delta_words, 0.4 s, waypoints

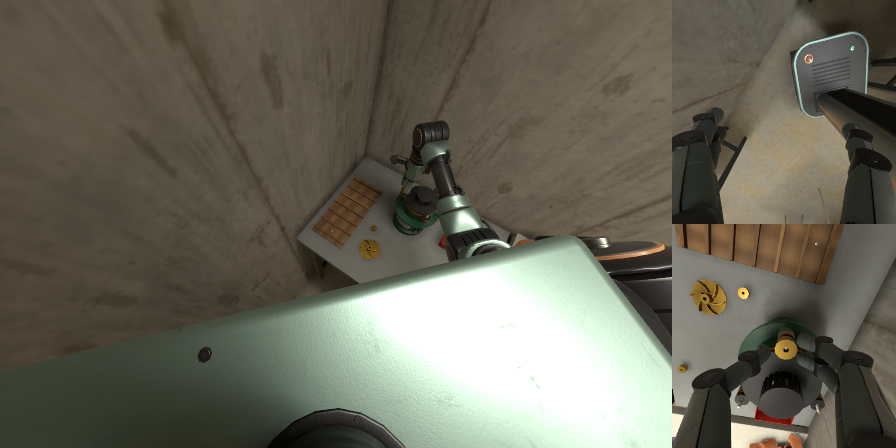R 250 665 464, 0 100 -1, 33 1 94, 28, tips 0 -23 145, 12 22 147, -12 22 147. L -272 813 -107, 0 100 0, 100 0 -4, 126, tips 0 75 146, 12 -74 147, -12 -74 147. Base. Camera 867, 0 90 44, 100 0 0

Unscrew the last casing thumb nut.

R left 1 away 2 cw 55 open 1t500500500i500500500m500500500 L right 0t500500500i500500500m500500500 B500500500
